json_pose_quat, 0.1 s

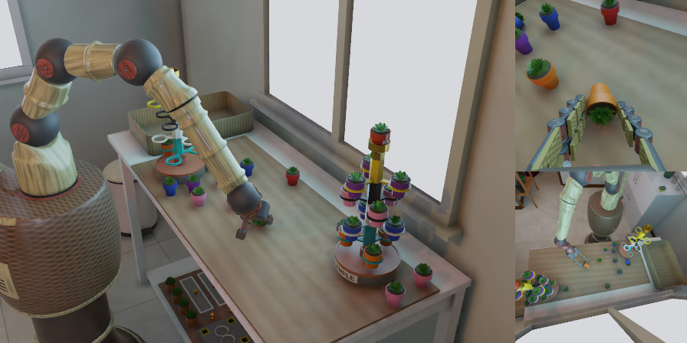R 401 -487 45, 63 31 -71, 34 -93 -10, 47. Base. Camera -667 -1322 992, 68 53 -50, 61 -79 -2
{"arm": {"position": [0.401, -0.487, 0.045], "rotation": [0.112, -0.915, -0.142, -0.361], "gripper": 0.047}, "base": [0.000, 0.000, 0.000]}

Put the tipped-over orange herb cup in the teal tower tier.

{"arm": {"position": [0.402, -0.486, 0.055], "rotation": [0.110, -0.917, -0.140, -0.357], "gripper": 0.044}}
